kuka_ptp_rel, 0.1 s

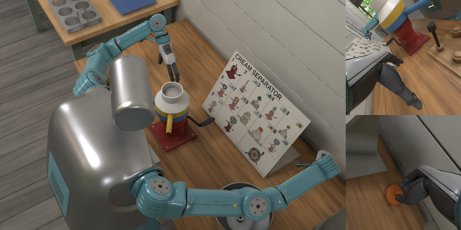R joints 87 31 -45 40 72 -63 -33, 754 -338 35, 1 1 -100, 88 48 1, 22, tips 15 28 124, 21 65 125, 4 65 125. L joints 58 57 -19 95 102 -101 -63, 500 339 94, 1 0 -100, 2 100 0, 96, tips 17 23 119, 22 -107 124, 4 -110 125. Torso joints 129. Base. Camera -66 -697 1333, 30 53 -80, 86 -50 -1

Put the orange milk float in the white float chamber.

R: PTP_REL {A1 -0.45, A2 -0.13, A3 0.11, A4 -0.19, A5 0.00, A6 0.45, A7 -0.28}
R: GRIP(22.3)
